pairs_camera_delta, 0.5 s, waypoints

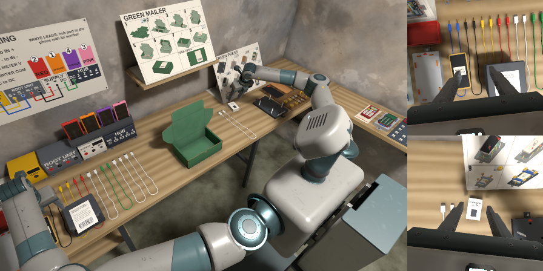R 196 -238 1456, -19 41 89, 89 -32 33, 63. L -583 294 870, -19 52 84, 76 -46 45, 76. Base. Camera 951, 2 -70 -71

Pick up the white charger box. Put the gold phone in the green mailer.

R: position x=+0 y=+0 z=+1 rotation rx=-0.3 ry=-0.3 rz=+0.2 | L: position x=-53 y=+55 z=+10 rotation rx=-3.1 ry=+0.6 rz=-1.5 grip=+9 | base forward=+0 left=+0 turn_left=+0.0
